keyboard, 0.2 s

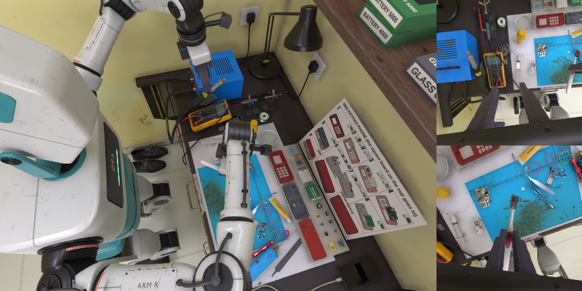R 44 726 268, -4 100 1, -25 0 -97, 14. L -35 551 499, 12 99 4, 31 0 -95, 45. Base. Camera 898, 1 89 45, 100 -2 0

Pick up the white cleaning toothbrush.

R> a3 r17 w1 i4 e11 j10 x6 L> d2 f15 s12 k4 q10 j8
